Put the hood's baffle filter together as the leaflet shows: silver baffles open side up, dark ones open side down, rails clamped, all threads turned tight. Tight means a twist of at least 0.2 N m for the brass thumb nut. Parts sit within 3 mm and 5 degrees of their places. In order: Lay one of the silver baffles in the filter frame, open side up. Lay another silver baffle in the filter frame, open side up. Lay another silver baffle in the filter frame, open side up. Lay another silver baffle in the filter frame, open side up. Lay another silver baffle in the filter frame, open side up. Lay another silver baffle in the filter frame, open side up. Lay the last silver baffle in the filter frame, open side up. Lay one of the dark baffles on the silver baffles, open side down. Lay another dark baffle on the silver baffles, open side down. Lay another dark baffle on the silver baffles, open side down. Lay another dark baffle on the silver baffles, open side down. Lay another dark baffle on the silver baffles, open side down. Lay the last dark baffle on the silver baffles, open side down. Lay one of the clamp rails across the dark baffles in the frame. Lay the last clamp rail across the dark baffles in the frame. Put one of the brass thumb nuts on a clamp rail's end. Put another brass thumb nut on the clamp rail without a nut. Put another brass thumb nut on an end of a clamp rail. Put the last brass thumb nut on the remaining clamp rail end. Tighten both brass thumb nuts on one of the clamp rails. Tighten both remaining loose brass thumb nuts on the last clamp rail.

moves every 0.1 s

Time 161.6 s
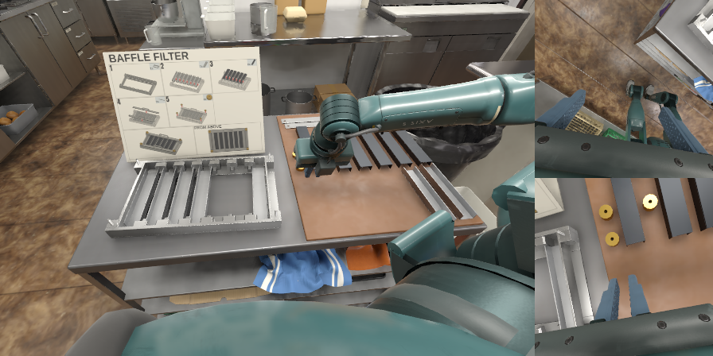C545 R531603356496594534600500509015e600533321 L401563264500600500586500550110e371530197 E470546

R553500501
R552500501
R553500501500500499500e528519450
R553501501
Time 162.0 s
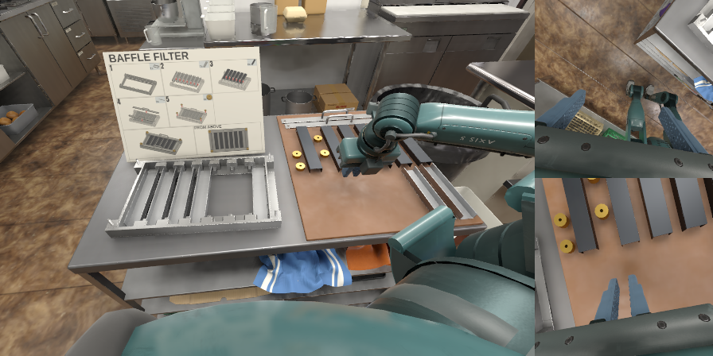C545 R554603356496594534600500510015e616541299 L401563264500600500586500550110e371530198 E470546

R552501501
R553500501
R553500501
R552500501500499500500e506510463
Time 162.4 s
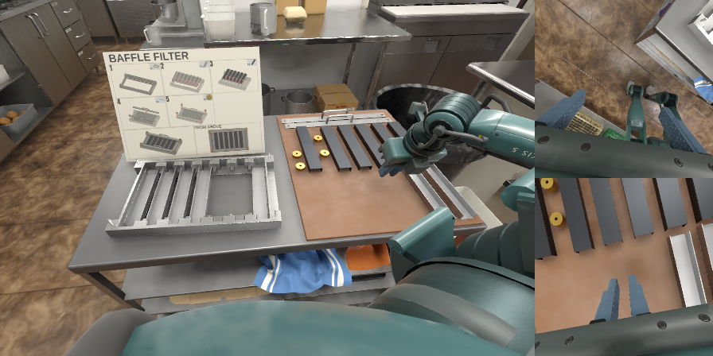C545 R576604356496594534600500510015e622546280 L401563264500600500586500550110e371530198 E470546

R552500501e503509469
R552500501e502507473
R552500501e501503479
R544500501e500503486
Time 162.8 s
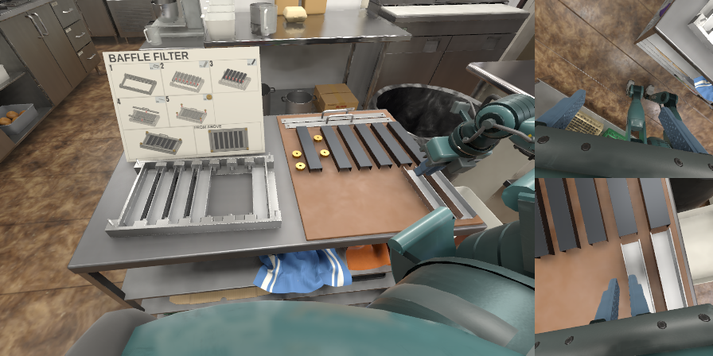C545 R599603357496594534599500510015e623549268 L401563264500600500586500550110e371530198 E470546

R534500500e500501491
R520499501e500500496
Re500500499
R501500500
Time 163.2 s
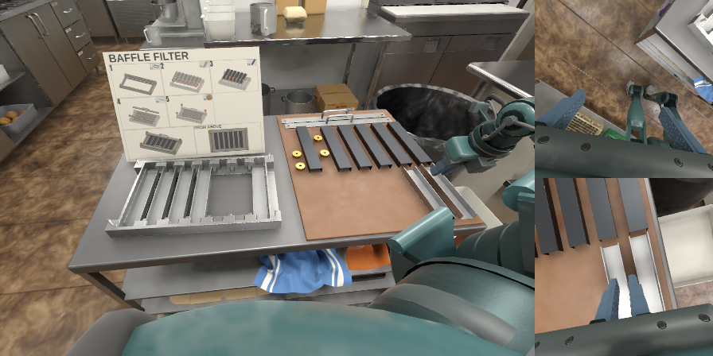C545 R606603357496594534599500511015e623550265 L401563264500600500586500550110e371530198 E470546

hold
hold
R501511495
R501521491499499500500
R501524491e499505493
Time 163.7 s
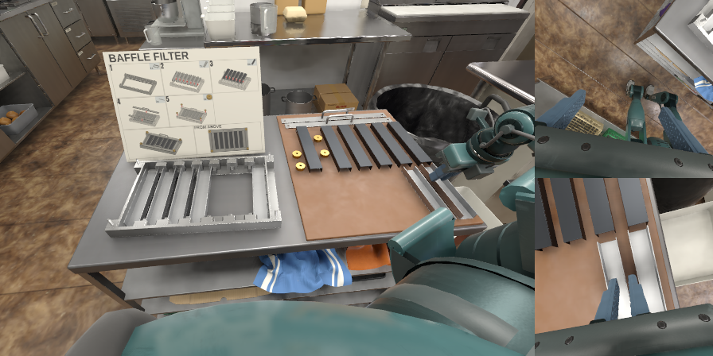C545 R606608355496594534599500511015e623550264 L401563264500600500586500550110e371530198 E470546

R501523494
R501520498
R500517499
R500510500
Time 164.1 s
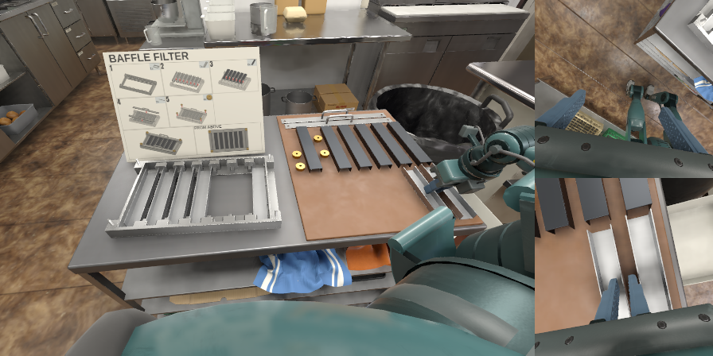C545 R606617353496594534599500511015e623551263 L401563264500600500586500550110e371530198 E470546

hold
hold
R500501500500500499485
hold
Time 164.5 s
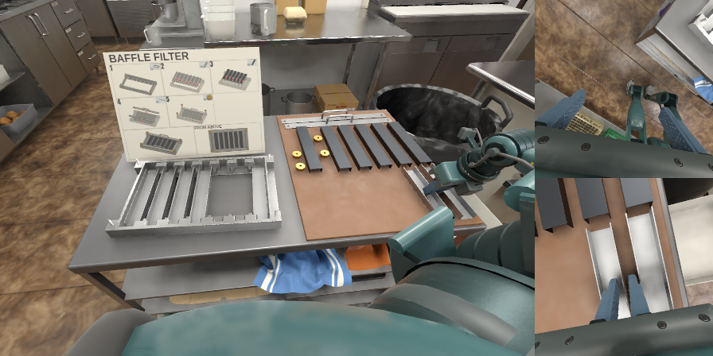C545 R606617353496594534599500511015e623551263 L401563264500600500586500550110e371530198 E470546

hold
hold
R501499500
R501489500
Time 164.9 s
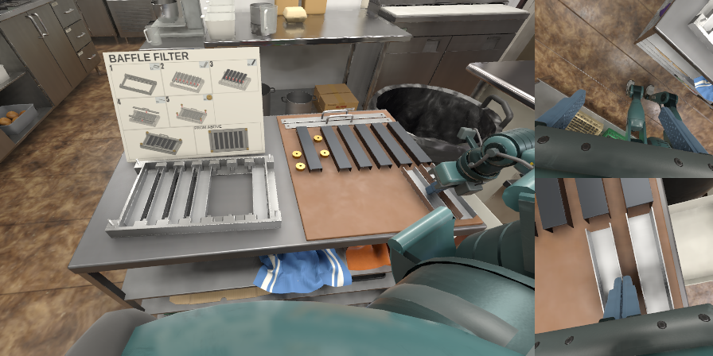C545 R606617353496594534599500511001e623551263 L401563264500600500586500550110e371530198 E470546

R500477500e500500496
R499474500
R499477500
R500487500
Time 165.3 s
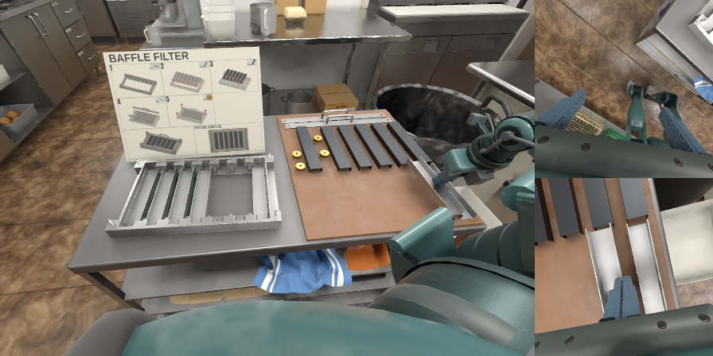C545 R606607353497594534599500511001e623550262 L401563264500600500586500550110e371530198 E470546

hold
hold
R486495501
R471490502
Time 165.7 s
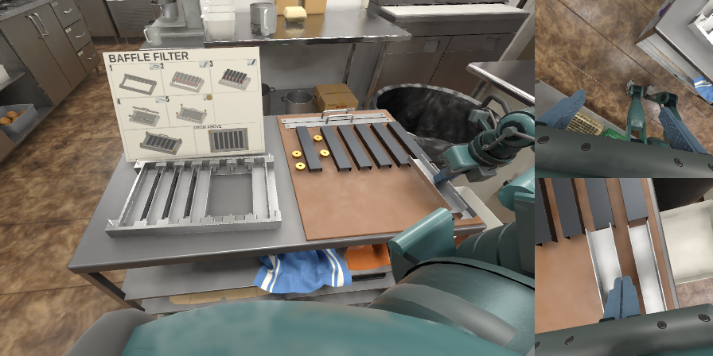C545 R604606353496594534599500511001e623550262 L401563264500600500586500550110e371530198 E470546

R458490503e500499516
R449493504500501501500e500499522
R445496504e499496529
R444499504e497493536
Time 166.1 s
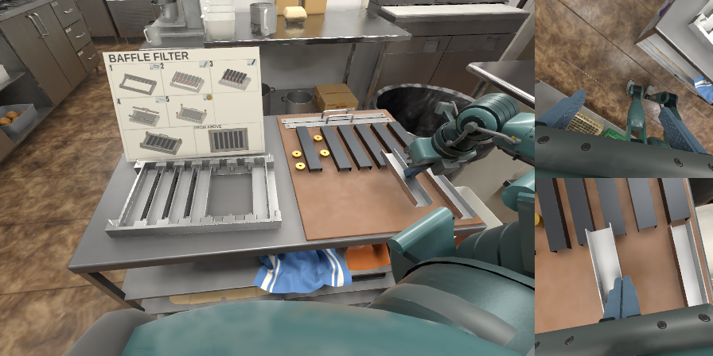C545 R584603355497594534599500510001e623548272 L401563263500600500586500550110e371530198 E470546

R444499504500500500500e494491542
R443500503e491488546
R444500503e486485550
R444500504500501500500
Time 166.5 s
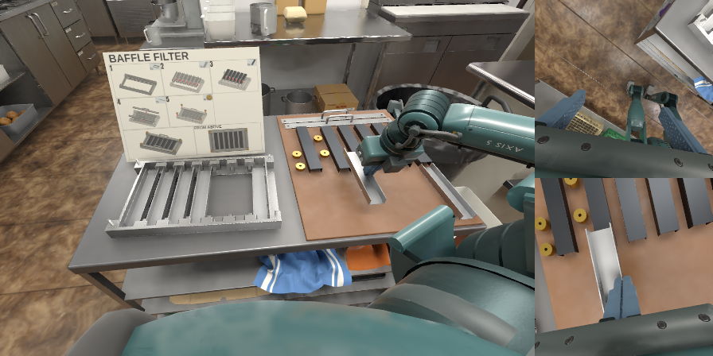C545 R559602357497594534599499510001e619543292 L401563264500600500586500550110e371530198 E470546

R444500503
R444499503
R444500503e461481551
R444500504501501501500e456480548
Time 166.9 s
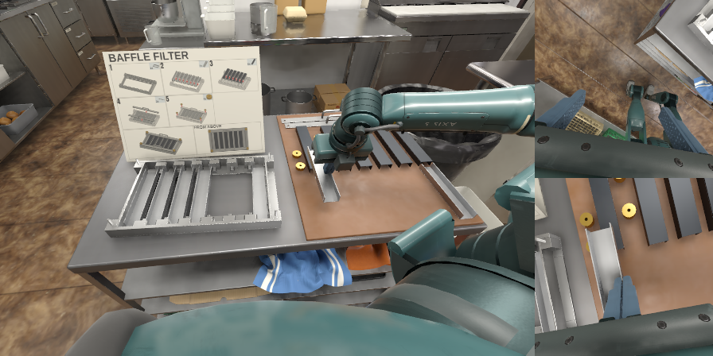C545 R535602358498594534600499509001e605535316 L401563264500600500586500550110e371530198 E470546

R444499504e452482543
R444499503e448486538
R443499503e445490533
R444499503e444493527
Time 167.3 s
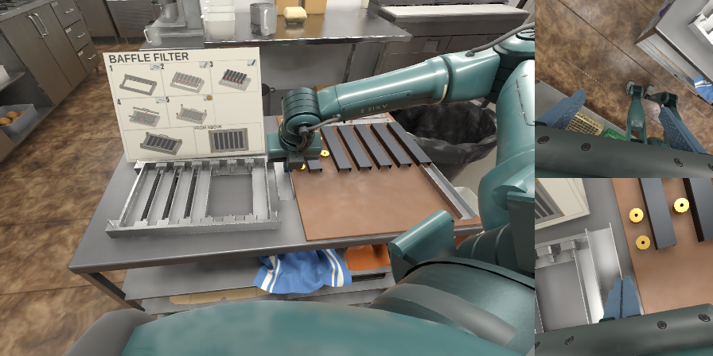C545 R510603360498594535600499508001e582528333 L401564264500600500586500550110e371530198 E470546

R444500502500501501500e446494521
R445499503
R446500503
R448501503500500500500
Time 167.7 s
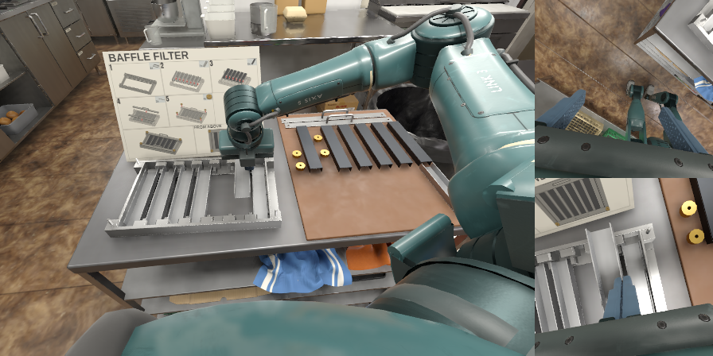C545 R486602361498594534600499507001e558527341 L401563264500600500586500550110e371530198 E470546

R461507502
R477512501
R490510501
hold
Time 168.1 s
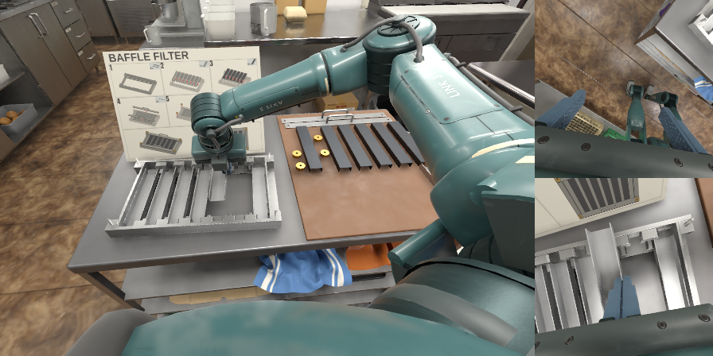C545 R474606362499594534600499507001e545530342 L401563264500600500586500550110e371530198 E470546

hold
hold
R501502493501500501500
R501504487502500501500
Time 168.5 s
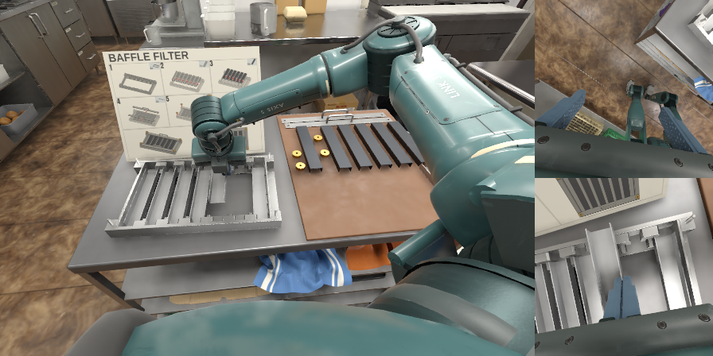C545 R474607360498594535600500507001e546530342 L401563263500600500586500550110e371530198 E470546

R501505486503500500500
R500506489504500500500
R500507493504500500500
R500508496503500500500e495500500
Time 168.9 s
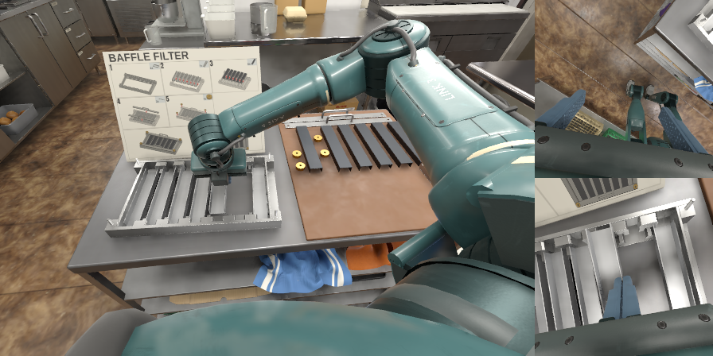C545 R475610356498591541600499507001e545531342 L401563264500600500586500550110e371530198 E470546

R500508497
R501508497
R501508498499500500500
R500508500497500500500
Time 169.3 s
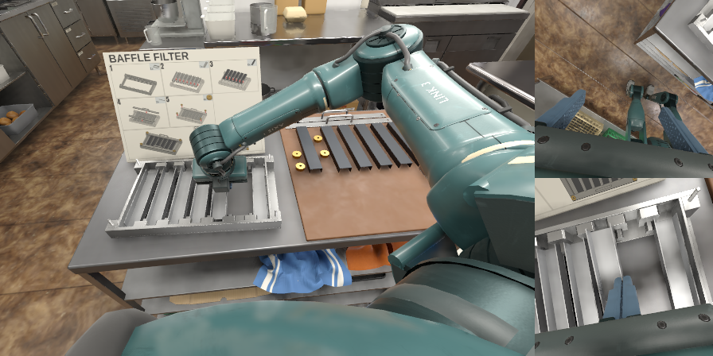C545 R475614355498592540600499507001e544532342 L401564263500600500586500550110e371530197 E470546

R500510500496500500500
R500510501497500500500
R500509501497500500500
R500507500497500500500
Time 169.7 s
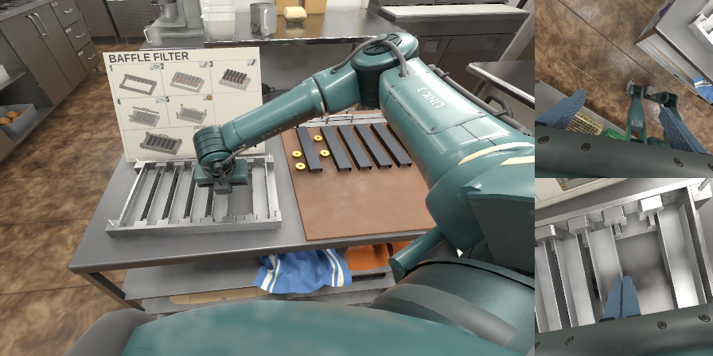C545 R475618355498594535600500507001e543535342 L401564263500600500586500550110e371530197 E470546

R500504500
R500502500
hold
hold
R500500500500500500500
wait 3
R500500500500500500510
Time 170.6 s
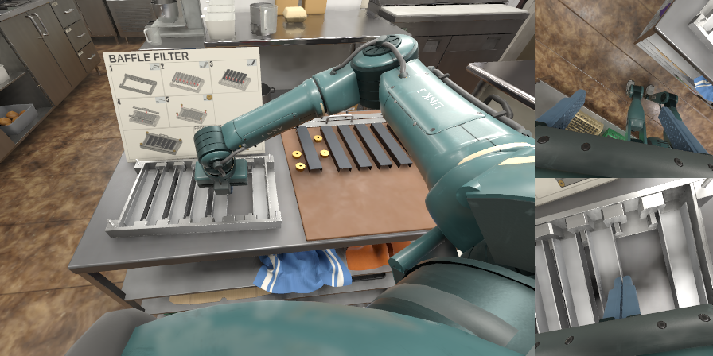C545 R475618355498594534600500507001e544535342 L401564264500600500586500550110e371530198 E470546

R500500500500500500507
hold
hold
R500499500
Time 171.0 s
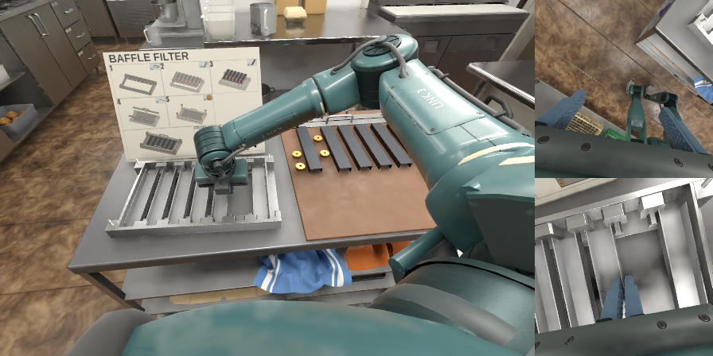C545 R475618355498594534600500507005e544535342 L401563264500600500586500550110e371530198 E470546

R500495500
R500489500
R500482500
R502478501500500499510
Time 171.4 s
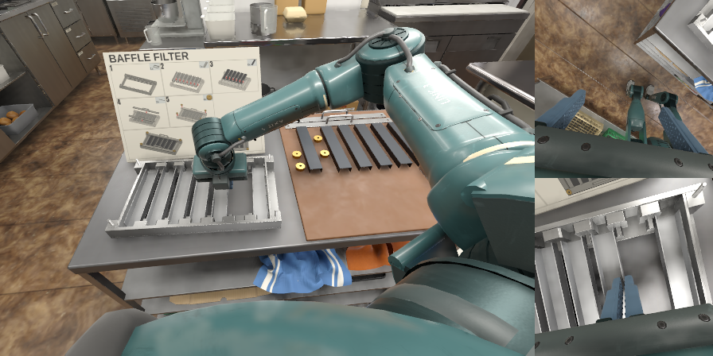C545 R475612355498594534600500507005e545533342 L401564264500600500586500550110e371530198 E470546

R506474501
R517477501
R534485501
R547493502e548493494
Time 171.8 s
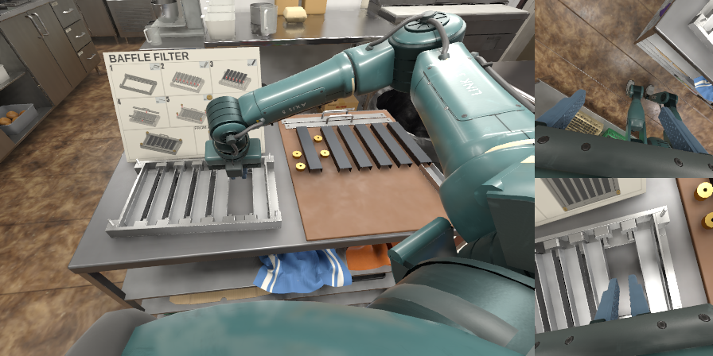C545 R485604356498594534600499507015e554528341 L401564264500600500586500550110e371530198 E470546

R552497502e553495490
R554499502500499500500e556500485
R553501502e555504481
R552501502e553506477
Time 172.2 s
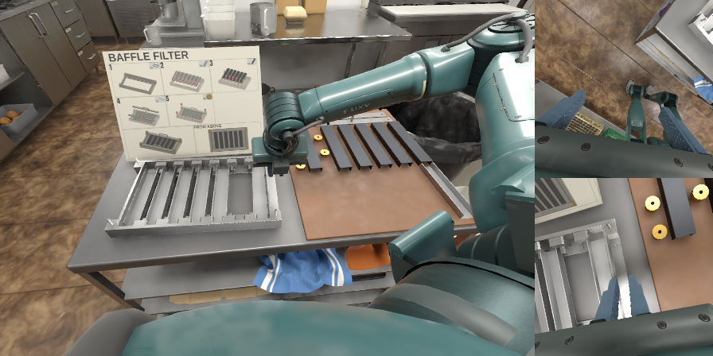C545 R508603356497594534600500508015e578528335 L401563264500600500586500550110e371530198 E470546

R553500503e552507472
R554501502e551510467
R553500502e549512462
R554500502
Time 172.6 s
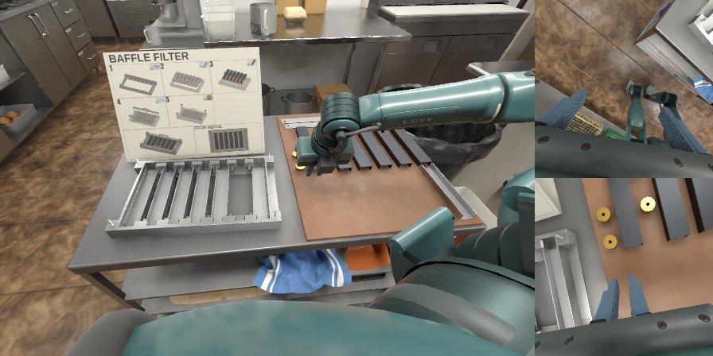C545 R532604357497594534600500508015e600532321 L401564264500600500586500550110e371530198 E470546

R553500502500499499500
R553500502
R553500502
R554501502500500500500
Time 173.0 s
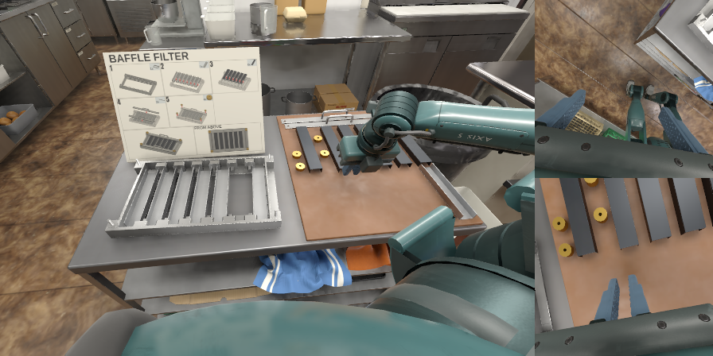C545 R554604358497594534600500509015e616540300 L401564263500600500586500550110e371530197 E470546

R554501502e518516453
R553500502e513516457
R553500502e508513463
R553500502e506510466
